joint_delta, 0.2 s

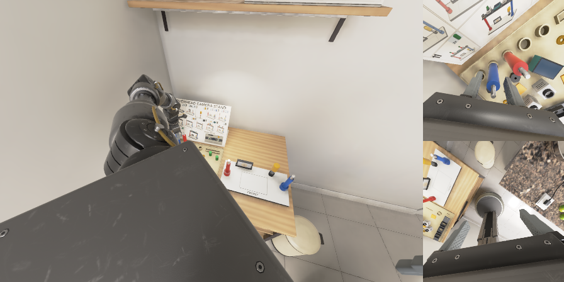R joints 128 28 -91 137 -75 35 -156, 351 -160 536, 0 0 -100, 0 -100 0, 110. L joints 49 78 -106 53 -36 23 -109, 256 780 108, 0 0 -100, -12 -99 0, 47. Torso joints 920. Base. Head 58 49. Camera 92 67 833, 35 56 -75, 85 -53 0

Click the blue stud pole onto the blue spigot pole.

R500500500501500500501500 L479485500482521508510500 B500500500 E499500
